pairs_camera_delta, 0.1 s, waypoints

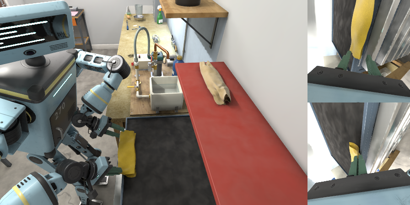R -149 289 743, 64 28 71, -61 75 25, 2. L -177 155 918, 83 38 41, -56 64 53, 46. Base. Camera 746, 0 -74 -67

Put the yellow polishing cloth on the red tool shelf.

R: grip=-2 | L: position x=+5 y=+0 z=+0 rotation rx=-0.2 ry=-0.1 rz=+0.1 grip=+1 | base forward=+0 left=+0 turn_left=+0.0
